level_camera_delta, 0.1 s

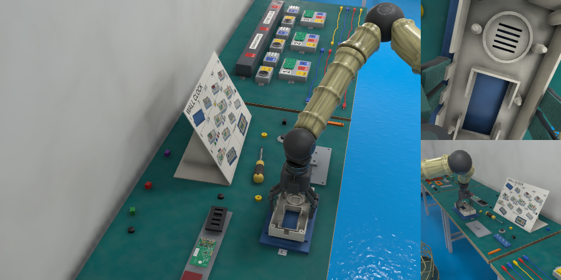R 246 1059 1135, 1 100 -3, 96 -2 -29, 99. Base. Camera 1105, 0 58 81, 100 0 0

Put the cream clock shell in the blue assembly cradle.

R500502502500500500491 B500500500
